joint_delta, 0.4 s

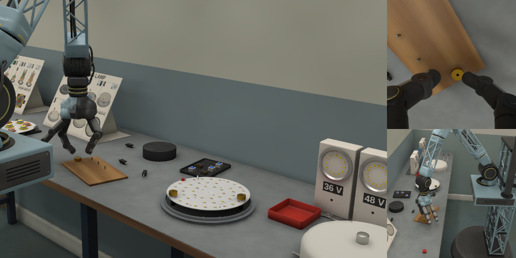R joints -6 34 23 123 -28 28 -76, 540 231 60, 0 0 -100, -60 80 0, 31, tips 0 -28 176, 30 124 157, 0 26 178, -30 125 156. Torso joints 448. Camera -480 -1001 570, 77 58 -27, 61 -80 2

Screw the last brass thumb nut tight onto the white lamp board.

R496516513487472506455501t500500500i500500500m500500500r500500500
